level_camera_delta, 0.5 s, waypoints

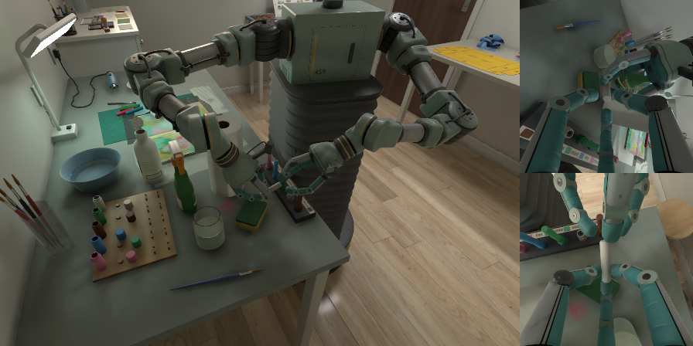R 8 531 550, 52 85 10, -26 27 -93, 12, tips 0 -14 146, 13 6 146, -11 7 145. L 69 497 559, -84 53 -15, -49 -84 -24, 27, tips 0 21 146, 19 -11 147, -19 -11 147. Base. Camera 648, 0 64 77, 100 0 0

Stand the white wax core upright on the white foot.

R501500500500500500488t500512493i486489491m511493494 L482511499494498502501t500500500i500499500m500499500 B500500500
